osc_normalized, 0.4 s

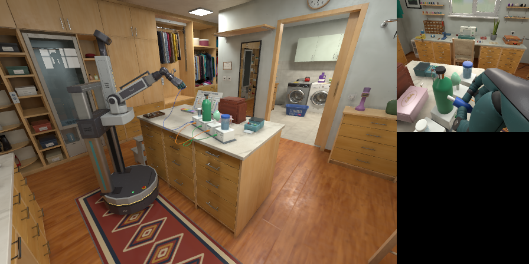R 694 -75 1270, 49 32 -81, 54 -84 -1, 0, tips 18 37 104, 19 59 103, 7 33 70, -8 29 64, -17 31 56. Base. Camera 686 -1610 1475, 7 92 -39, 100 -9 -3

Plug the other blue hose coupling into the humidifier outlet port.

[0.051, -0.366, -0.058, 0.034, -0.037, -0.072, 1.00, 0.000, 0.001, -0.007, -0.002, 0.003, 0.011, 0.000, 0.000, 0.000, 0.000, 0.000, 0.000, 0.000, 0.000, 0.000, 0.000, 0.000, 0.000]
